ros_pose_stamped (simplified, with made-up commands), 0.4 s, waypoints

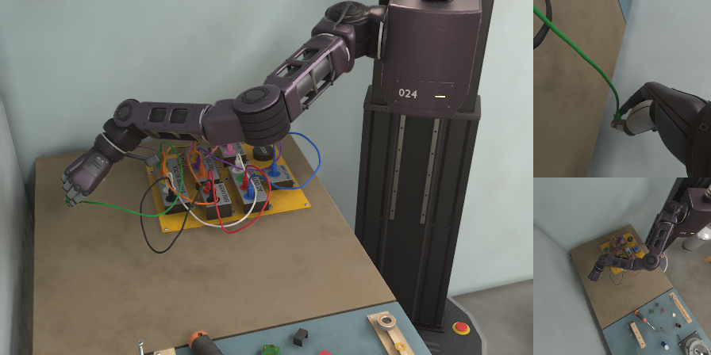R 410 -637 87, -9 -64 -77, 100 -8 -5, 1, tips 13 30 105, 13 49 106, 6 38 52, -9 36 47, -18 35 43. Base. Camera 1349 -5 829, -81 -21 -55, -24 97 -1
pose: {position: {x: 0.4101, y: -0.6369, z: 0.0872}, orientation: {x: 0.686, y: 0.643, z: -0.266, w: 0.214}}
gripper: {position: 0.0009}
thumb: {thumb_x: 0.0135, thumb_y: 0.0303, thumb_z: 0.1046}
index: {index_x: 0.0130, index_y: 0.0494, index_z: 0.1063}
middle: {middle_x: 0.0056, middle_y: 0.0382, middle_z: 0.0523}
ring: {ring_x: -0.0089, ring_y: 0.0358, ring_z: 0.0467}
little: {little_x: -0.0183, little_y: 0.0350, little_z: 0.0428}
base: {forward: 0.0000, left: 0.0000, turn_left: 0.000}

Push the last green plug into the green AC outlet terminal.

pose: {position: {x: 0.3775, y: -0.6212, z: 0.1378}, orientation: {x: 0.690, y: 0.697, z: -0.149, w: 0.126}}
gripper: {position: 0.0000}
thumb: {thumb_x: 0.0158, thumb_y: 0.0534, thumb_z: 0.0948}
index: {index_x: 0.0175, index_y: 0.0262, index_z: 0.0957}
middle: {middle_x: 0.0056, middle_y: 0.0376, middle_z: 0.0527}
ring: {ring_x: -0.0087, ring_y: 0.0356, ring_z: 0.0467}
little: {little_x: -0.0180, little_y: 0.0350, little_z: 0.0426}
base: {forward: 0.0001, left: 0.0000, turn_left: 0.000}
